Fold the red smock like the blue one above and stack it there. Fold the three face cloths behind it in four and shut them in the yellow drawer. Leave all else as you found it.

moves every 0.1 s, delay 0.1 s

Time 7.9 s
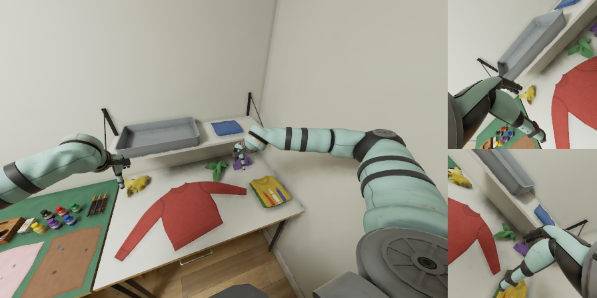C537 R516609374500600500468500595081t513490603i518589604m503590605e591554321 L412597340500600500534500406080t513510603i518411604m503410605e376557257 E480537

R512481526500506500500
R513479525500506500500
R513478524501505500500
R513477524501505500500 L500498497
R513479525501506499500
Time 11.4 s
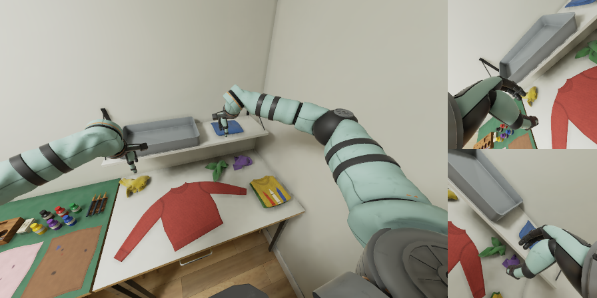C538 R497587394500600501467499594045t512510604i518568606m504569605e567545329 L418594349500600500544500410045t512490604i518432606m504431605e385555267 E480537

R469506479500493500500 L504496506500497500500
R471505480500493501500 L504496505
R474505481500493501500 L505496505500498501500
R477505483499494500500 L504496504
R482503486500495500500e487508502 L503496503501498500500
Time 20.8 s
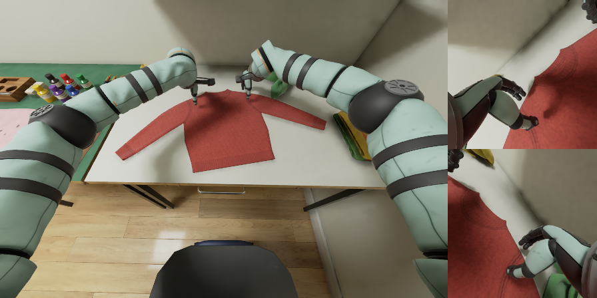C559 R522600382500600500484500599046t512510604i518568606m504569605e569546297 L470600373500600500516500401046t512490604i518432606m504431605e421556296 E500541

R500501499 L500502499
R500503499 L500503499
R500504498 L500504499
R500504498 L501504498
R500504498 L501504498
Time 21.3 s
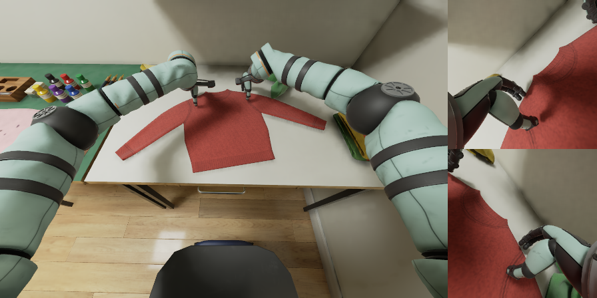C559 R522602382500600500484500599046t512510604i518568606m504569605e568547297 L470602373500600500516500401046t512490604i518432606m504431605e422557295 E500541

R500504498 L500504498
R500504498 L499504498
R500504498 L499504499
R500504498 L500504499
R501504498 L500504498
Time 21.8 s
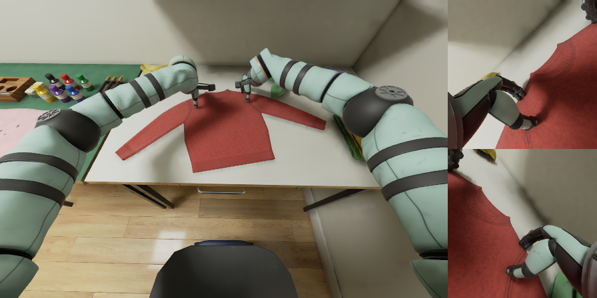C559 R522605382500600500484500599046t512510604i518568606m503569605e568548297 L470605373500600500516500401046t512490604i518432606m504432605e422559295 E500541

R501498498i500501500 L500498499i500499500
R500498499
Rt501499500 Lt500501500
hold
hold
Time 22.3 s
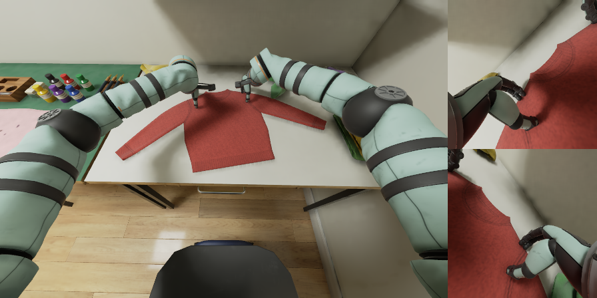C559 R522605382500600500484500599046t513510604i518569606m503569605e567548298 L470605373500600500516500401046t512490604i518431606m503431605e422559295 E500541

hold
R501499498 L500499499
R501500498 L500500499
R500502499i500500499 L500501499
R500503499 L500502499
L500503499i500499499
Rt500499501 Lm500499500
Lt501501501
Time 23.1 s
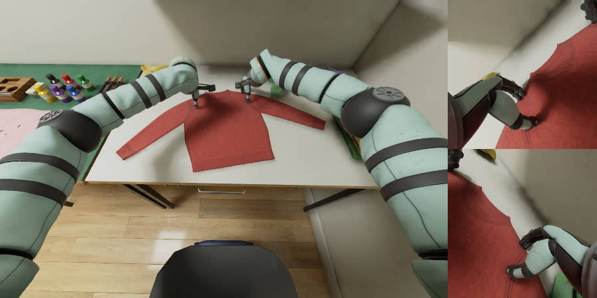C558 R522605383500600500484500599046t513510604i518569605m503569605e567549298 L470605374500600501516501401046t512490604i518431605m503431605e422559296 E500541

Ri500500501
Rt499498500
Li500500501m500500501
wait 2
Rt499500500i500498500m500499500 Lt501500500i500502500m500501500
R501502498t500504500i500495500m500495500 Lt500496500i500505500m500505500
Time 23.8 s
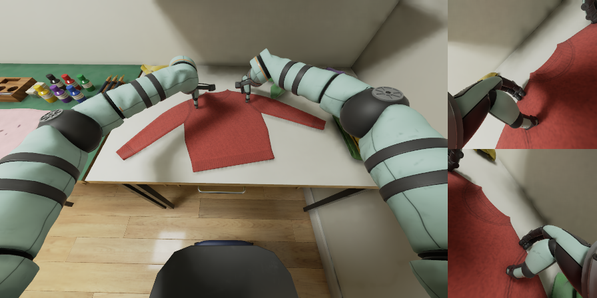C558 R522605383500600500484500599046t513510605i518569605m503569605e567549298 L470605374500600500516500401046t513490605i518431605m504431605e422559296 E500541

Rt500505500
R500502499i500495500m500495500 L500502499i500505500m500505500
Rt500504500i500495500m500495500 Lt500496500i500505500m500505500
R500501500t500505500i500495500m500495500 Li500505500m500505500
Ri500494500m500495500 Lt500496500i500505500m500505500
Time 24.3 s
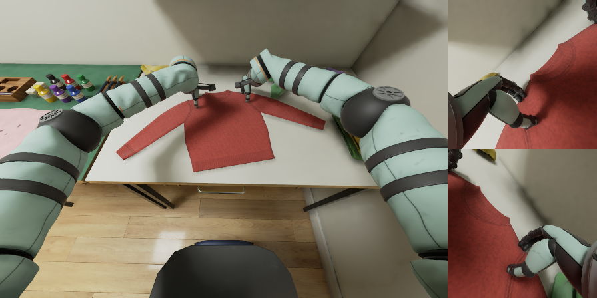C558 R522605382500600500484500599037t513513605i518563606m504562605e567549298 L470605374500600500516500401038t512489605i518437605m504438605e422559296 E500541

Rt500505500i500494500m500495500 L500503499t501495500i500505500m500505500
Rt500505500i500494500m500495500 Li500505500m500505500
Rt500506500i500494500m500495500 Lt501494500i500505500m500505500
Rt500506500i500494500m500495500 L500502500t501494500i500506500m500505500
R501502499t500506500i500494500m500495500 Lt501493500i500506500m500505500
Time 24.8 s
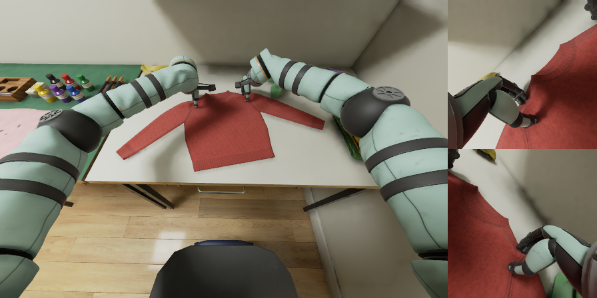C558 R522605383500600500484500599025t512517605i518555606m504555605e567549298 L471605374500600500516500401029t512486605i518444605m504445605e422559296 E500541

Rt500507500i500494500m500495500 Lt500492499i500506500m500505500
Rt500507500i500494500m500495500 Lt500492499i500506500m500505500
R500502499t500507499i500493499m500495500 L499503499t500492500i500506500m500505500
R500501499t500507499i500493499m500495500 Li500506500m500505500
Rt500507499i500494499m500495500 Lt500494500i500506500m500505500
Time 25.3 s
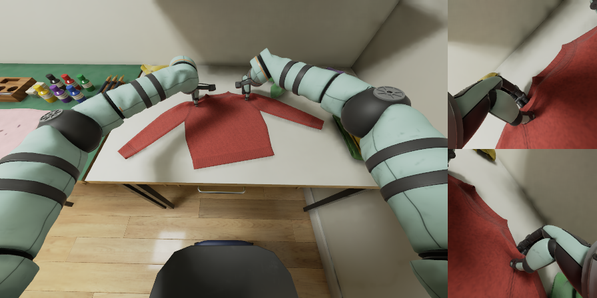C558 R522605382500600500484500599012t512523605i518547606m504548605e567549298 L471605374500600500516500401015t512479605i518452606m504452605e422559296 E500541

Ri500495500m500495500 Lt500492499i500507499m500505500
Rt500506500i500495499m500495500 Lt500491499i500507498m500505500
R500502499t500506500i500495499m500495500 Lt500495499i500506498m500506500
Rt501504499i500497499 L500502500t501494499m500503500
R501502499t502517494i498489495m500494497 Lt503477492i498514494m500506496
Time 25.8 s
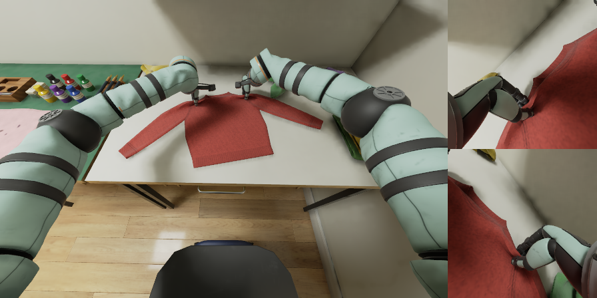C558 R522605382500600500484500599002t512527605i518541605m503542606e567549298 L470605374500600500516500401003t512475605i518459605m504458606e422559296 E500541

R501501499t504532485i496479489m501489493 Lt505463481i496523487m501510492
Rt507543473i496470481m502485490 L500503499t507457474i496527482m501513491
R501501499i498471481m502485490 Li496527482
R500502499 L499502499m502513492
hold
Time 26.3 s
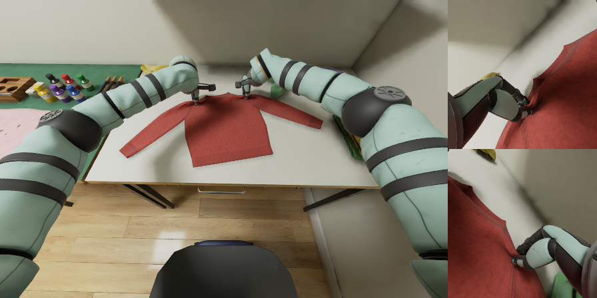C558 R522605382500600500484500599000t513529605i518540605m503539605e567549298 L471605374500600500516500401000t512472605i518461605m504460604e422559296 E500541

Rt506543473m502486491 Li495527481m501514491
L500503499t507458474
hold
Li495528481
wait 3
R500503499
hold
R500502498
hold
hold
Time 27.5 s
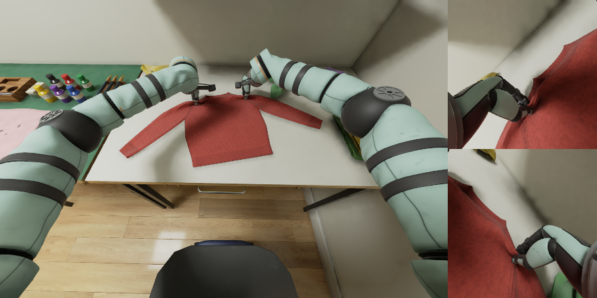C558 R522605382500600500484500599000t513529605i518540605m503539605e567549298 L471605374500600500516500401000t513472604i518460605m504461605e422559296 E500541

hold
hold
L499502499
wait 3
R501496495501501500500 L500496497501500500500
R501489491503501500500 L500490494502501501500
R501483488504501501500 L501484491504502501500
R502479486505501501500 L502479489505502501500
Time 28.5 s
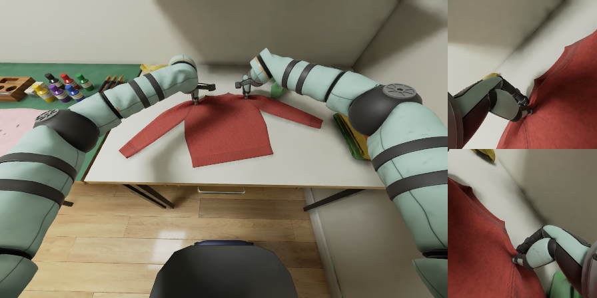C559 R523603380500600502485498599000t513529605i518540605m503538605e571547297 L470603372500600502516502401000t513472605i518460605m504461605e421558295 E500541

R502477485505501501500 L501477488505501501500
R502477485505502501500 L501478488505501501500
R501478485505502501500 L501479488505502501500t506458474
R501478484505502501500 L500479488505502501500
R502479483505502501500 L501479487505502500500
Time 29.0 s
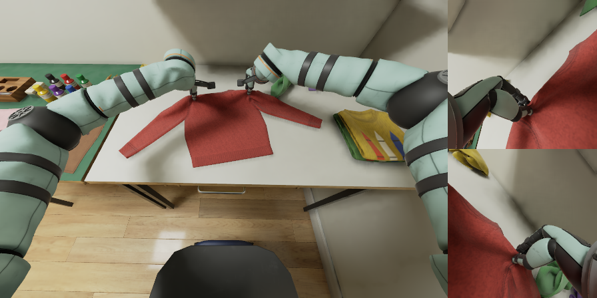C559 R523592373499599513488487598000t513529605i518540605m503538605e581539294 L471592367498599512512512402000t513472604i518460605m504461604e414555293 E500541

R502480482504501501500 L501479485505502500500
R501480481504501500500 L501480484505502501500
R501481481505502500500 L501481484505502500500
R501481481505502500500 L501481484505501500500
R501481480505502500500 L501481484504501501500e494491498
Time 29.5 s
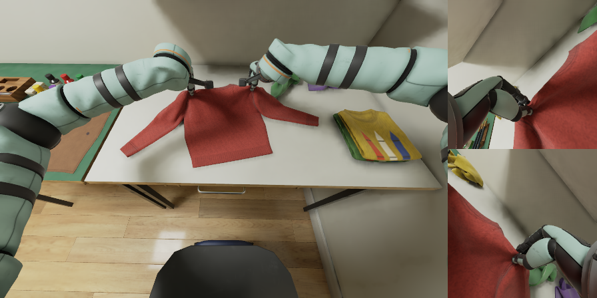C559 R524580363498597524492476597000t513530605i518540605m503538605e590530290 L472580359499597524508524403000t513471604i518460605m504461604e407551291 E500541

R502481481505502500500 L501481484504502501500e494490498
R502481481505501500500 L502480484505502500500
R501481481505501500500 L501480484505502500500
R501481481504502500500 L501481484505502501500
R501481480504502500500 L501481484505502501500
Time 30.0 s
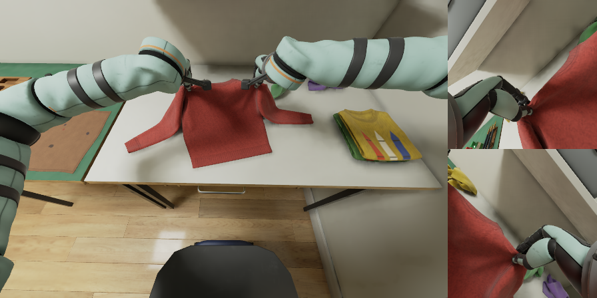C559 R525570354499594533495467594000t513530605i518541605m503538605e594525286 L472571351499595532505532405000t513471604i518460605m504461604e404546290 E500541

R501481481505502501500 L501480484505502500500
R501480481505502500500 L501480484505502500500
R501481481505502500500e500479492 L501481484505501500500e500497499
R501482482505502500500e497470490 L500482484505501501500e497492498
R501483483505502500500e495470489 L500483485505502501500
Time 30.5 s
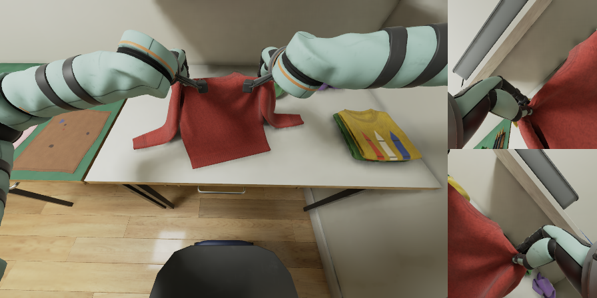C559 R525560344499591542498458591000t513530605i518541605m503538605e597517282 L473560343500591542502542409000t513471604i518460605m504461604e401543288 E500541

R501485484504502500500e496478491 L501485487504502500500
R501487487502501500500e497485493 L501487490503501500500
R501493493501500500500 L501492494
R501497498
L500499499
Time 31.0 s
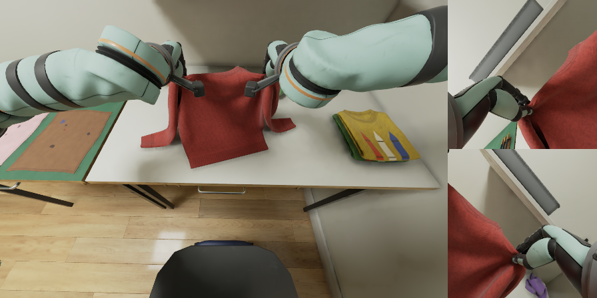C558 R526554338500588548500452588000t513530605i518541605m503538605e596506277 L473554338500588548500548412000t513471604i518460605m504461604e399539287 E500541

hold
hold
hold
hold
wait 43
R500495498 L500495498501500500500
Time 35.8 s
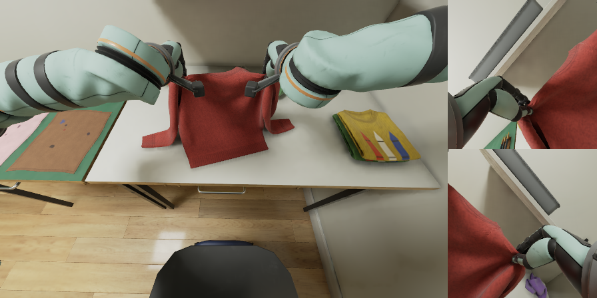C558 R526554338500588548500452588000t513530605i518541605m503538605e596506277 L473554338500588547499547412000t513471604i518460605m504461604e399539287 E500541

R500488497e497491498 L500488498e502499498
R500481497501500500500e496482495 L500481497e503494495
R500476497e496476494 L500475496501500500500e503487493
R500473497e496477494 L500473496e504486493
R500471498e497477493 L500472498e504485493
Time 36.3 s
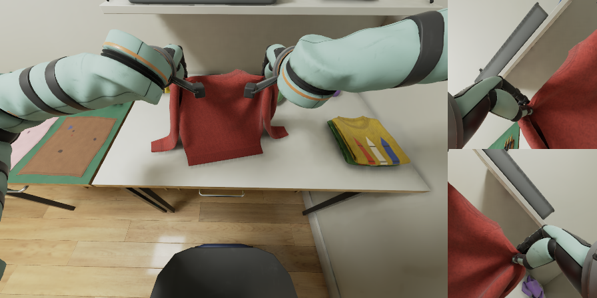C556 R526554342500587549500451587000t513530605i518541605m503538605e595504278 L473554342500587549499549413000t513471604i518460605m504461604e401542289 E500541

R500477499e497480495 L500478500e504486493
R500479500e497481496 L500479500e503486493
R500479500e497482496 L500479499e503486493
R500481499e497483497 L500480499e503487493
R500479498e497482497 L500480499e504487493
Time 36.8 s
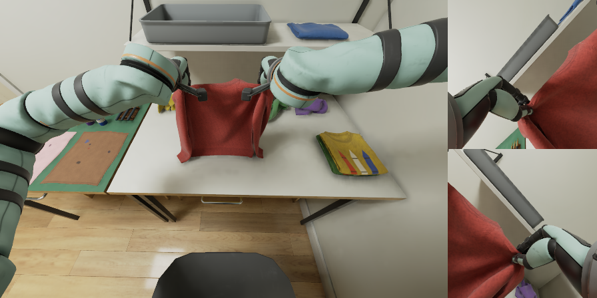C552 R526556350500587549500451587000t513530605i518541605m503538605e594508283 L473556350500587549499549413000t513471604i518460605m504461604e402549294 E500541

R501478499e497481496 L500478499e504486494
R501481499e497484497 L500481499e504488494
R500482499e497485498 L500483499e504490494
R500481500e497484498 L500481499e505490494
R500481500e497484498 L500480500m501514492e506491495
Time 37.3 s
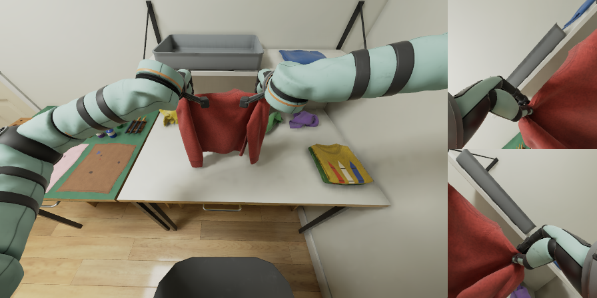C549 R526559357500587549500451587000t513530605i518541605m503538605e593511288 L473560357500587548499548413000t513471604i518460605m504461604e404555297 E500541

R500483500500500500500e497486499 L500484500500500500500e507494495
R500489499e497489500 L500489500e507498494
R500495500 Lm501513491e506506496
R501499500 L500499499500500500500
hold
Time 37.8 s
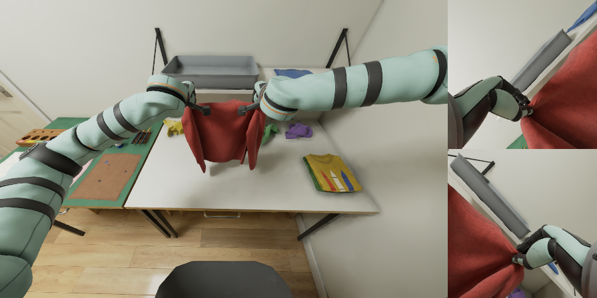C547 R526564363500587548500452587000t513530605i518541605m503538605e592516292 L473564363500588548499548412000t514471605i518460605m504462605e407565300 E500541

R500497499500500500500
hold
L500497497500500500500
hold
B492500500
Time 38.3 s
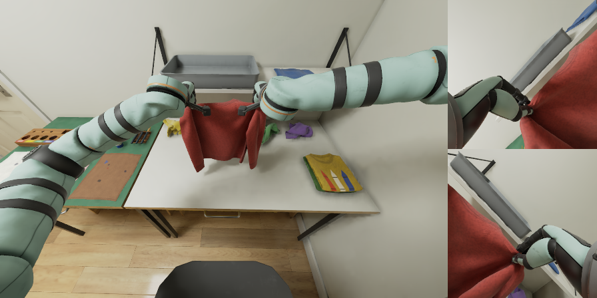C547 R526564363500588548500452588000t513530605i518541605m503538605e592515292 L473565363500588548499548412000t514471605i518460605m504462605e407565299 E500541

Li495528481 B478500500
L500495494 B465500500
B458500500
Lt506457473 B459500500
B470500500
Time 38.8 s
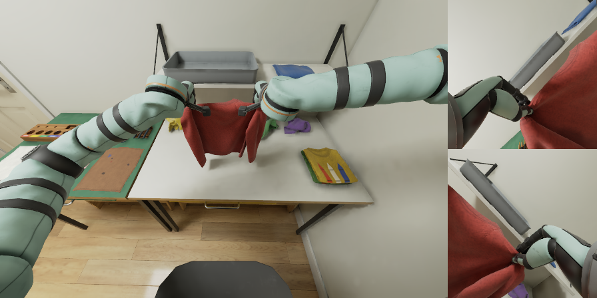C547 R526563362500587549500451587000t513530605i518541605m503538605e592515289 L473564362500588548499548412000t514471605i518460605m504462604e407565297 E500541

B487500500
Lm501513491
hold
hold
hold
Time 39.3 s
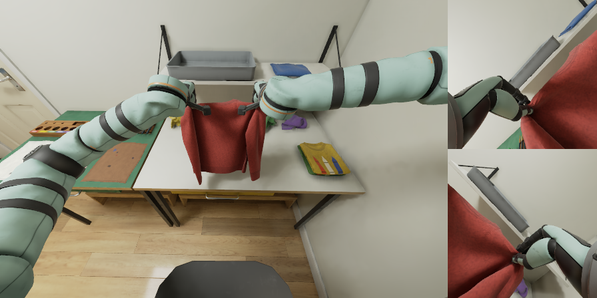C547 R526565363500588547501453588000t513530605i518541605m503538605e592515290 L473565363500588547499547412000t514471605i518460605m504463604e407565297 E500541

R500492488501500500500
hold
hold
hold
hold
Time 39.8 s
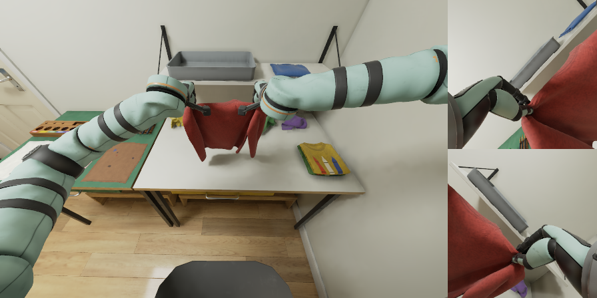C547 R526564363500588548501452588000t513530605i518541605m503538605e592515293 L473564363500588548499548412000t514471605i518460605m504463604e407565300 E500541

hold
L500497496
hold
hold
hold
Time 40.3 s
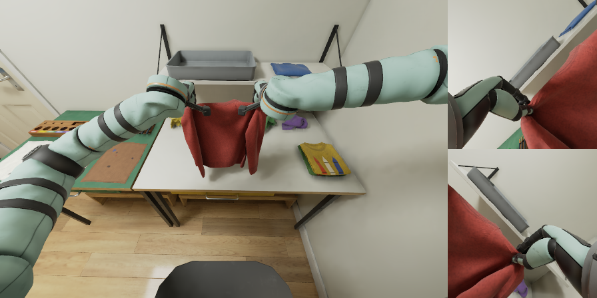C547 R526564363500588548500452588000t513530605i518541605m503538605e592515292 L473564363500588548499548412000t514471605i518460605m504463604e407565299 E500541

hold
hold
hold
hold
hold
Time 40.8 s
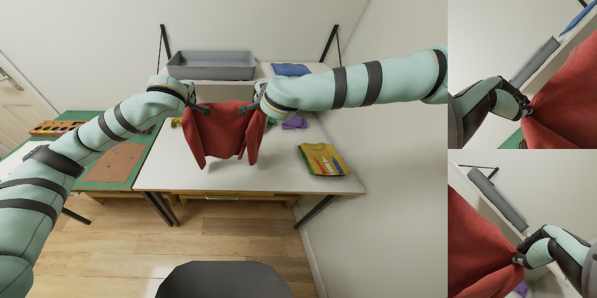C547 R526564363500588548501452588000t513530605i518541605m503538605e592515291 L473564363500588548499548412000t514471605i518460605m504463604e407565299 E500541

hold
hold
hold
hold
hold
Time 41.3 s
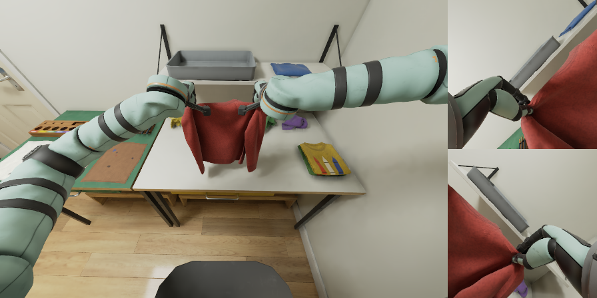C547 R526564363500588548501452588000t513530605i518541605m503538605e592515292 L473564363500588548499548412000t514471605i518460605m504463604e407565299 E500541

hold
hold
hold
hold
hold
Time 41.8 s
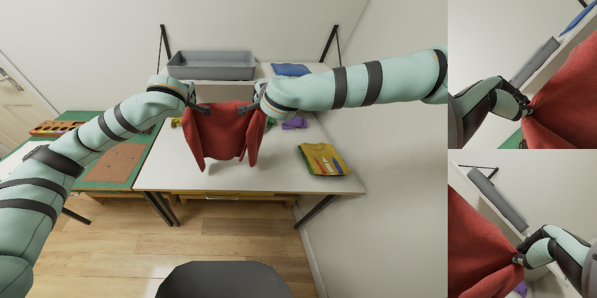C547 R526564363500588548501452588000t513530605i518541605m503538605e592515292 L473564363500588548499548412000t514471605i518460605m504463604e407565299 E500541

hold
hold
hold
hold
hold
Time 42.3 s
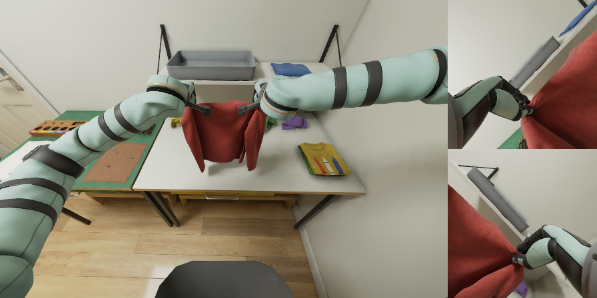C547 R526564363500588548501452588000t513530605i518541605m503538605e592515292 L473564363500588548499548412000t514471605i518460605m504463604e407565299 E500541

hold
hold
hold
hold
hold
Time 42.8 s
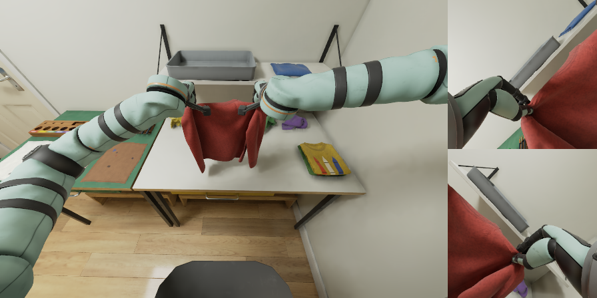C547 R526564363500588548501452588000t513530605i518541605m503538605e592515292 L473564363500588548499548412000t514471605i518460605m504463604e407565299 E500541

hold
hold
hold
hold
hold
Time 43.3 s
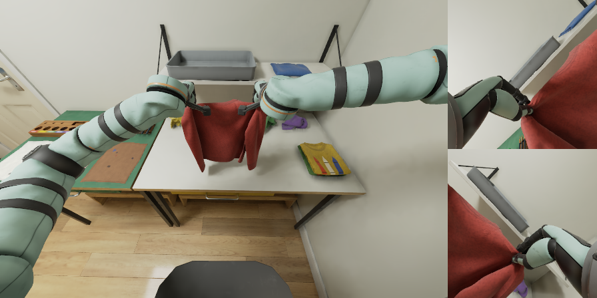C547 R526564363500588548501452588000t513530605i518541605m503538605e592515292 L473564363500588548499548412000t514471605i518460605m504463604e407565299 E500541

hold
hold
hold
hold
hold
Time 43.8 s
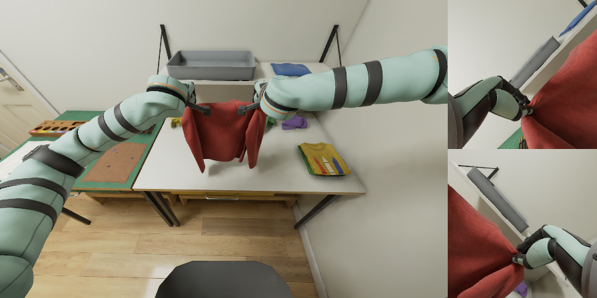C547 R526564363500588548501452588000t513530605i518541605m503538605e592515292 L473564363500588548499548412000t514471605i518460605m504463604e407565299 E500541

hold
hold
hold
Re495493499
Re489482496
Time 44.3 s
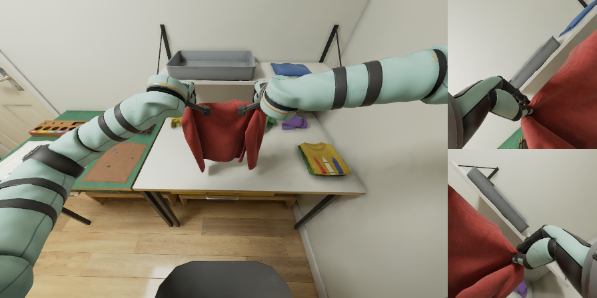C547 R526564363500588548501452588000t513530605i518541605m503538605e592515292 L473564363500588548499548412000t514471605i518460605m504463604e407565299 E500541

Re485476494
Re482475493
Re484479493 L500498498500501500500
R500498499499498500500 L500498499500503500500
R501498499499495499500 L500498499499505501500
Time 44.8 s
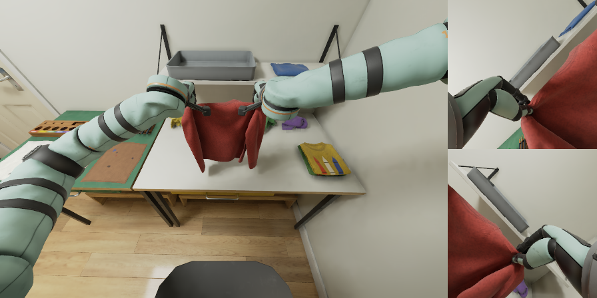C547 R526564363500588548500452588000t513530605i518541605m503538605e584503288 L473564363500588548499548412000t514471605i518460605m504463604e407565299 E500541

R502498499498492499500 L500498499498508501500
R501498499498490499500 L500497499498510501500
R501498498498489499500 L499497499498510501500
R501498498498489499500 L499498499498510501500
R500498499498489499500 L499498499498511500500
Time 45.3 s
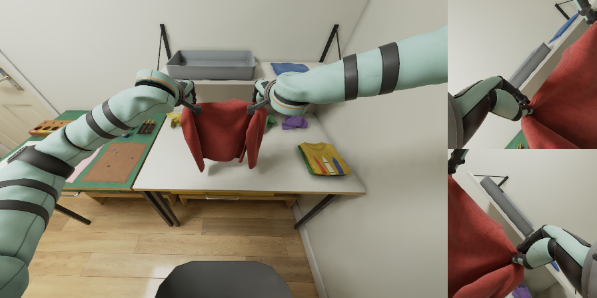C547 R526564363495589545486455588000t513530605i518541605m503538604e590504286 L473564363506589544485545412000t514471605i518460605m504463604e402563297 E500541

R500498500498489499500e506501497 L499497499498511501500
R501497500498490500500 L500498499498510501500
R501498499498490500500 L499498499498510501500
R501498499498489499500 L499498499498511501500
R501498499497489499500 L500498499498511501500
